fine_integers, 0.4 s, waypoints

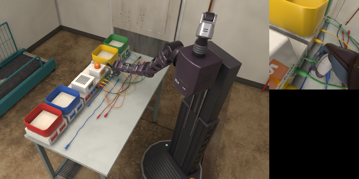R 239 -650 24, 42 -20 -88, -78 -58 -24, 1, tips 14 27 90, 16 44 92, 6 38 53, -8 36 47, -18 35 43. Base. Camera 791 651 1262, -36 -61 -70, -88 48 4
23918,-65005,2437,-26633,14304,-7514,132,1407,2688,8968,1600,4371,9232,554,3790,5279,-843,3593,4664,-1813,3477,4267,0,0,0

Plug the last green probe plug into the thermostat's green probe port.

24235,-64908,2557,-26631,14306,-7517,0,1704,4754,7654,2078,2362,7526,553,3794,5294,-897,3561,4683,-1778,3421,4303,17,-16,3
